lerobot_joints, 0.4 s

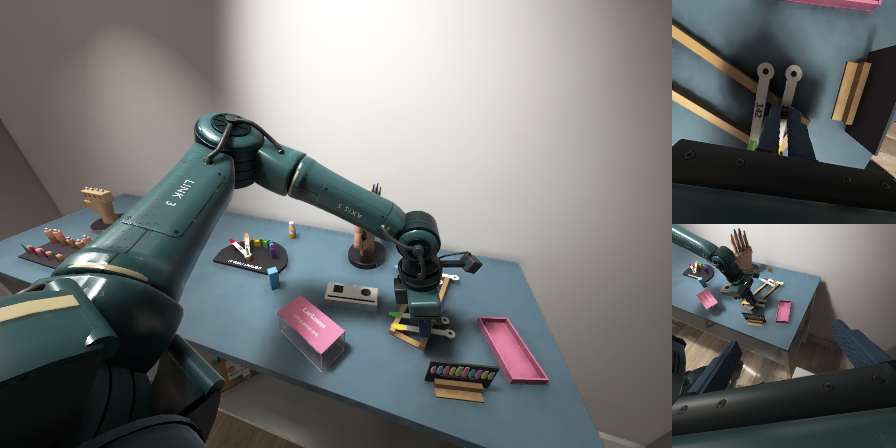R joints 100 105 -45 130 -46 75 -11, 285 -283 355, 60 57 -56, 74 -66 12, 110. L joints 110 32 -121 107 -79 54 3, 452 89 27, 10 -20 -97, -90 -43 0, 10. Torso joints 268. Base. Head 35 31. Camera 103 52 439, 70 49 -51, 57 -82 0
{"right_j1.pos": 100.1, "right_j2.pos": 104.8, "right_j3.pos": -44.8, "right_j4.pos": 130.4, "right_j5.pos": -46.1, "right_j6.pos": 74.6, "right_j7.pos": -10.9, "right_grip.pos": 100, "left_j1.pos": 110.1, "left_j2.pos": 32.1, "left_j3.pos": -121.1, "left_j4.pos": 106.8, "left_j5.pos": -79.3, "left_j6.pos": 53.6, "left_j7.pos": 3.2, "left_grip.pos": 9, "t1.pos": 267.9, "forward.pos": 0.0, "left.pos": 0.0, "turn_left.pos": 0.0, "pan.pos": 34.9, "tilt.pos": 30.9}

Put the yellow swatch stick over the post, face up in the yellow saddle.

{"right_j1.pos": 100.1, "right_j2.pos": 105.0, "right_j3.pos": -44.9, "right_j4.pos": 130.5, "right_j5.pos": -46.1, "right_j6.pos": 74.5, "right_j7.pos": -11.1, "right_grip.pos": 100, "left_j1.pos": 111.7, "left_j2.pos": 32.1, "left_j3.pos": -121.1, "left_j4.pos": 107.0, "left_j5.pos": -77.8, "left_j6.pos": 54.2, "left_j7.pos": 2.8, "left_grip.pos": 0, "t1.pos": 268.6, "forward.pos": -0.1, "left.pos": 0.0, "turn_left.pos": 0.0, "pan.pos": 34.9, "tilt.pos": 30.9}
